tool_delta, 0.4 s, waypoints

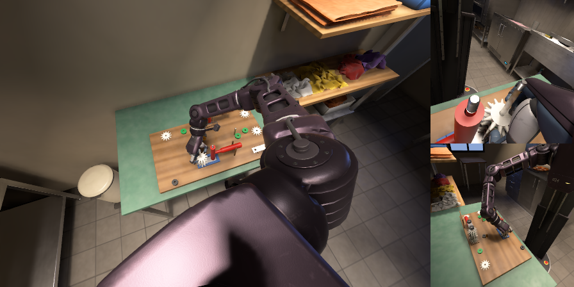R -62 632 270, 26 95 -19, -59 0 -81, 32, tips 12 9 92, 13 70 92, 5 36 62, -8 34 55, -18 34 49. Base. Head -39 62. Camera 712, 0 88 47, 100 0 0

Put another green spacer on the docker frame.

R503500490t501500500i500500500m500500500r500499500l500499501 B500500500
